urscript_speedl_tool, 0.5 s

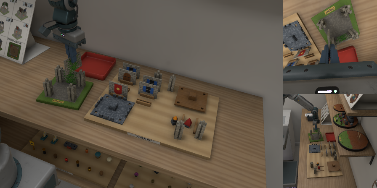R -205 512 811, 4 100 6, -83 0 56, 3. Camera 685, 6 63 78, 100 -9 0

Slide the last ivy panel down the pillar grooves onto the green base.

speedl(in_tool([0.055, 0.123, 0.007, -0.05, -0.02, -0.62]), a=5)
rq_move(255)
